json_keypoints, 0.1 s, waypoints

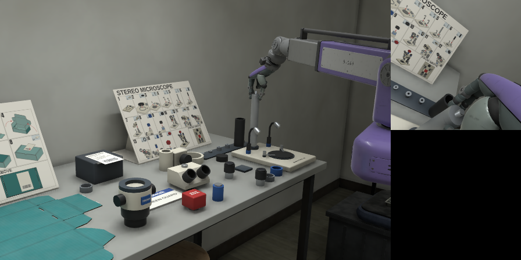R 658 -429 242, -1 1 -100, 93 -37 -1, 25, tips 15 28 121, 24 68 123, 6 68 123, -8 29 70, -16 30 60. Base. Camera -48 1162 530, 51 -82 -24, -85 -53 3
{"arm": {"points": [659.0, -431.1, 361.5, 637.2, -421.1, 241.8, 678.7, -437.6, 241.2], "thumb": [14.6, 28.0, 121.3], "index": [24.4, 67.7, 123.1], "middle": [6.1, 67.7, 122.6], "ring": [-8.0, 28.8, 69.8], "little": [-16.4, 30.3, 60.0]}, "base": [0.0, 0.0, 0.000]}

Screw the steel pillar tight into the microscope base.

{"arm": {"points": [659.7, -430.4, 361.8, 647.6, -419.3, 242.0, 670.4, -439.6, 241.7], "thumb": [16.2, 41.7, 116.8], "index": [23.0, 60.2, 121.1], "middle": [5.9, 59.9, 120.1], "ring": [-8.1, 28.1, 67.0], "little": [-16.3, 30.6, 58.8]}, "base": [0.5, 0.2, 0.000]}
